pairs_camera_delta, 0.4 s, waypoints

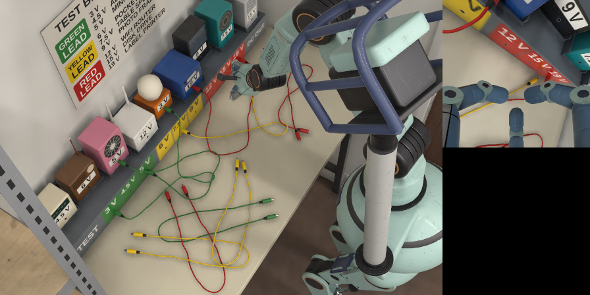R 54 -196 1797, -28 -3 96, 52 -84 12, 22, tips 0 -19 133, 17 9 132, -16 10 133. Base. Camera 1541, -7 -53 -84

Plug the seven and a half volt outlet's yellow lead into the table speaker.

position x=+33 y=-46 z=+67 rotation rx=-0.5 ry=+6.5 rz=+8.7 grip=-1 thumb thumb_x=+0 thumb_y=+0 thumb_z=-1 index index_x=+0 index_y=+0 index_z=+0 middle middle_x=-1 middle_y=+0 middle_z=+0 | base forward=+0 left=+0 turn_left=+0.0
